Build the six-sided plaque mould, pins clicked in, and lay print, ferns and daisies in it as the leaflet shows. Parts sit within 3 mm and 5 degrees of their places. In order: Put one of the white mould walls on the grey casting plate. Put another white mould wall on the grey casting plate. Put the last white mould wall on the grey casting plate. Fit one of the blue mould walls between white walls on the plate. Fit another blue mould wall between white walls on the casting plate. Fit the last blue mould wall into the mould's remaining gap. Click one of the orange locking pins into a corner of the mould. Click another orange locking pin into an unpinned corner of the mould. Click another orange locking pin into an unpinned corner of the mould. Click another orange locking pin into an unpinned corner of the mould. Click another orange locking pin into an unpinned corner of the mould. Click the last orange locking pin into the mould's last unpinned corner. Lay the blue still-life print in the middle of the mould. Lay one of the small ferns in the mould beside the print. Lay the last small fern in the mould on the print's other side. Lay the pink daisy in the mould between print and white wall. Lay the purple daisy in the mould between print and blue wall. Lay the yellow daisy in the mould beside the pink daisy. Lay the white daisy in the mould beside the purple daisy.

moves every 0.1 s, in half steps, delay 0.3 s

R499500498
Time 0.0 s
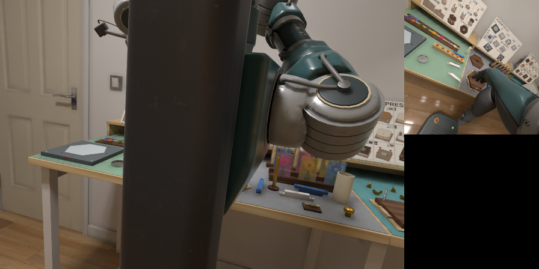C512 R464517408500600499543500590096t515488623i521606624m504606625r487607622l472604602e533453400

hold
Ri501500500r500489501l500498501
Ri502500500m501500500r500458494l502476507
Rm502500500r502436467l506446496
Rm502500500r503448447l507438468
Ri501500500r502475456l504462454
Rr501496479l502488462
Rl500500484
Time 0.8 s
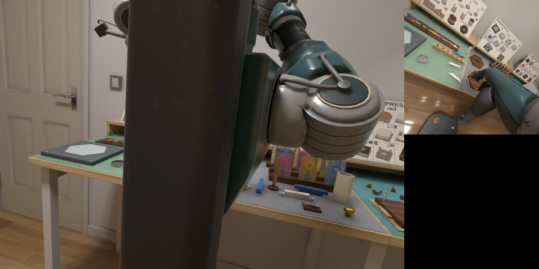C512 R464517408500600499543501590096t515488623i523605624m505606625r488551604l476564606e533453400

Ri500498501r500501495l501500494
R511500499t500506501i500491501m500494500e513490494
R528500502500498500500t500511501i500486501m500488500e530476483
R559498507500496500500t500511501i500488500m500488500e559458470
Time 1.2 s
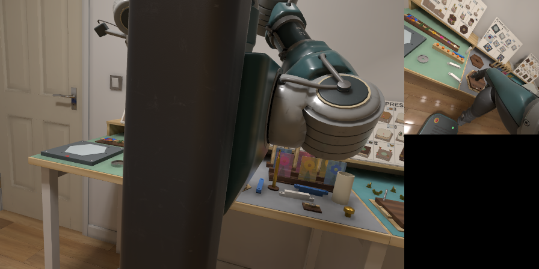C512 R464517408500600499543501590096t515488623i524605624m506606625r490539571l479538561e533453400

R591498514500496500500t500513500i500490499m500488500e590446452
R616498520502494499500t500513500i500489500m500488500e609442437
R626498522502494499500t500513500i500488500m500488500e628472452
R628496523500494500500t500513500i500488500m500488500e639506471
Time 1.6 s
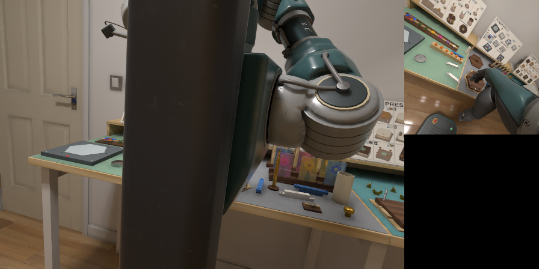C512 R476517410500600499541501591076t515500624i523590625m506593625r490540566l479539559e545445394

R629500525500494500500t500511500i500495500m500489500e644528473
R629500525500494500500t500503500i500496500m500495500e641536461
R627500524501494497500t500502500i500498500m500496500e639546451
R627498524501494497500e632554437
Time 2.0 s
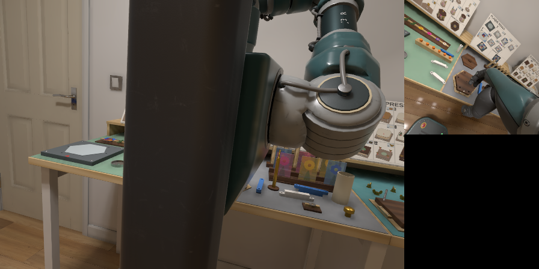C512 R499517414500600499537501593049t515515624i524577625m506580625r490540566l479539559e573444385

R627498524502494499500t500510499i500495500m500495499r500501498l500501499e624562425
R627498524502494499500t500501500i500499500m500499500r500500499l500500501e613566417
R627500524501494497500t500507499i500496499m500496499r500500499l500500499e598572413
R625500524499494498500t500497500i500502500m500502500r500500501l500500501e584574411
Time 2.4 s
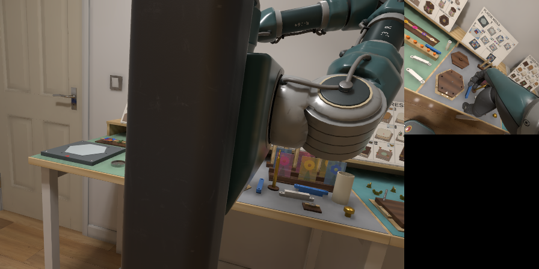C512 R527517420500600500532500595041t515518624i523574625m506574625r490540566l479539559e601455372

R625498524500494500500e569572409
R625500524502492499500e553568412
R624502523501494497500
R607518520501494497500
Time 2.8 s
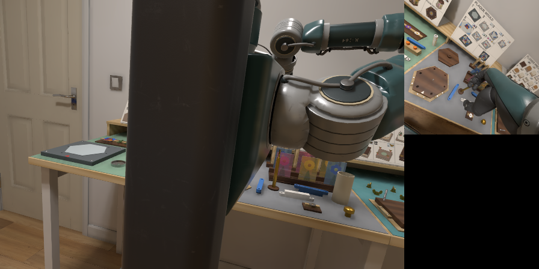C512 R557517425499600499527501596037t515521624i524573625m506573625r490540566l479539559e619470354

R584542517
R552576511
R522604505
R504622500e509544496
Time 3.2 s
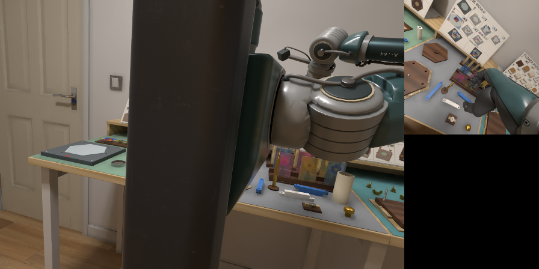C512 R579520430500600500523500597039t515520624i524574625m506574625r490540566l479539560e626482341

R498630501e508544503
R496626500e509544505
R497620499
R497596499
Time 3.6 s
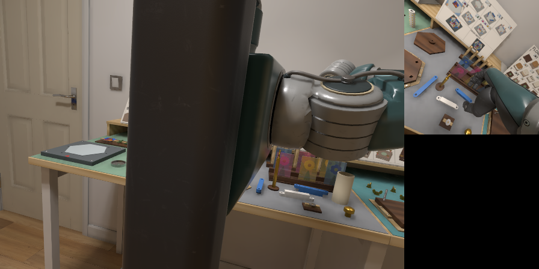C512 R584546431500600500523500597039t515520624i524574625m506574625r490540566l479539560e628492340

R497564499
R497534499
hold
hold
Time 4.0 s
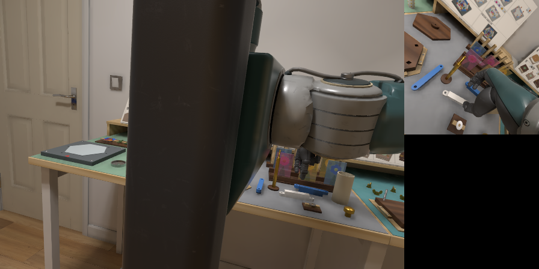C512 R584565431500600500523500597039t515520624i524574625m506574625r490540566l479539560e629500343

R497498499
hold
hold
R495498498
hold
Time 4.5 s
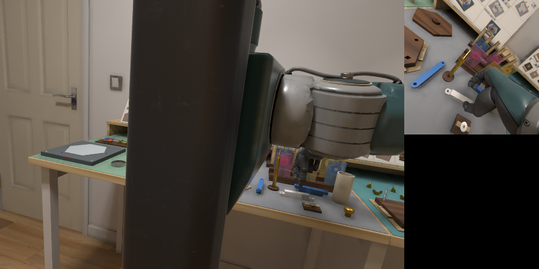C512 R584568431500600500523500597039t515520624i524574625m506574625r490540566l479539560e629501343

hold
R497500499500498500500
R492510497t500504500i500495500m500496500
R488522497
R488538497499500498500t500504500i500495500m500496500
R490548498t500504500i500495500m500496500
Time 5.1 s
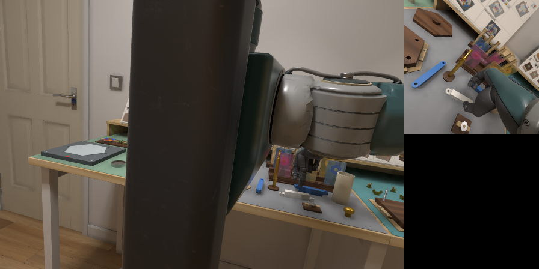C512 R583568430500600500522500598038t515520624i524573625m506573625r490540566l479539560e629501343

R492540497i500495500m500496500
R496524497t500503500i500495500m500496500
R497510499t500503500i500495500m500496500
Rt500503500i500495500m500496500
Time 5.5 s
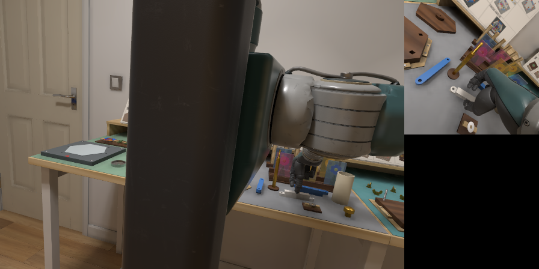C512 R581576430500600500522500598028t515525624i524567625m506569625r490540566l479539560e629505346

R497500499500498500500t500503500i500495500m500496500
Rt500503500i500495500m500496500
Rt500504500i500495500m500496500
Rt500501500i500498500m500496500
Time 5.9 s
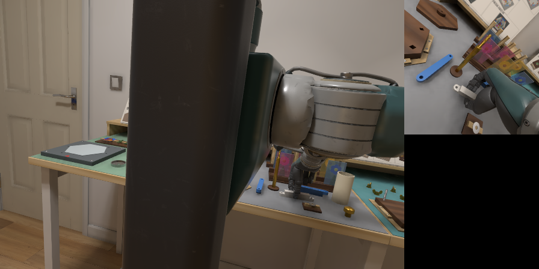C512 R581578430500600500521500598018t515529624i524560626m506563625r490540566l479539560e629506346

Rt500499500i500500499m500496500
Rm500496500
Rt500504499i500497499m500500499
Rt500510498i499495499m500499499r500500498l500500498
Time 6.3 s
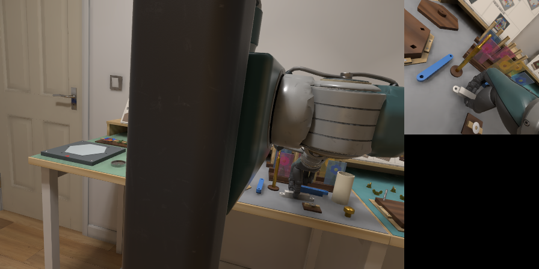C512 R581578430500600500521500598014t515529624i524558626m506559625r490540566l479539560e629505346

R497496499t501512498i499494499m500499499r500500497l501500497
R497486499t501510498m500497499
R497470499t501508498r500500497l501501497e498482496
R497440499i499494498m500496498r500500497e499468489
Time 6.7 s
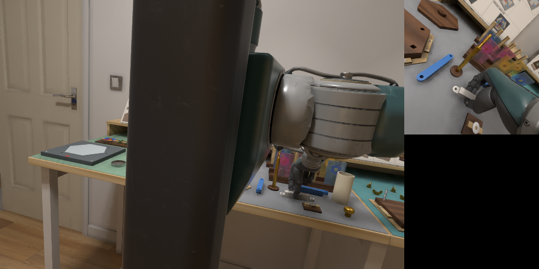C512 R581578430500600500521500598013t515530624i524557625m506559625r490540565l478539559e629505346

R497412499l500500498e501460479
R496388500r500500497l500500498e498456481
R496376500e496452482
R496372500m500497499r500501497l500501498e496454482
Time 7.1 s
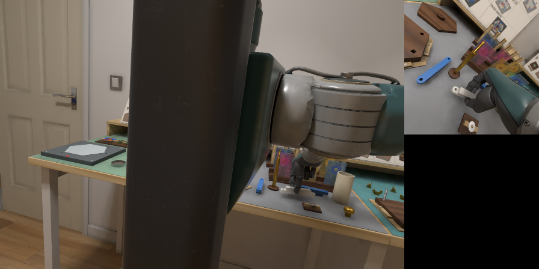C512 R581570430500600500521500598012t515531624i524557626m506559625r490540562l479540555e629500344

R496380497e493456486
R496408497t502509498r500501498l500501498
R496440500
R496470500
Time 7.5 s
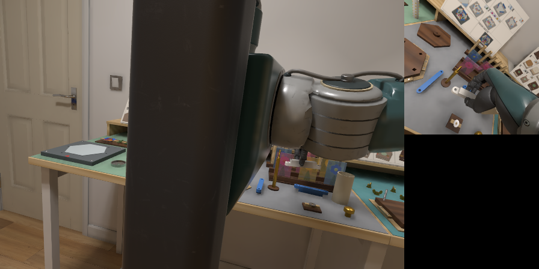C512 R581541430500600500521500598012t515530624i524556626m506559625r490541558l478541553e628490341

Rr499501499
hold
hold
Rr500501499 B500502501
